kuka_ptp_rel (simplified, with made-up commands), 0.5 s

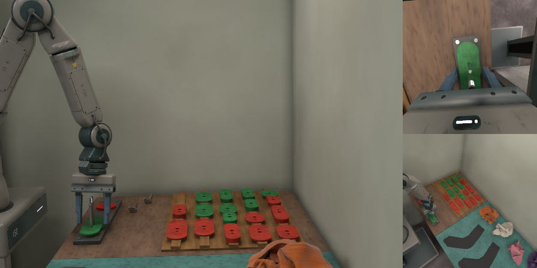R joints -4 22 9 143 -31 24 -48, 346 28 40, -6 -17 -98, -100 1 6, 61. Torso joints 497. Base. Camera 655 -1321 478, -1 99 -16, 100 0 -3

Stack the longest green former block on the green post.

PTP_REL {A1 5.94, A2 -11.64, A3 6.65, A4 -3.67, A5 12.01, A6 13.98, A7 -12.45}
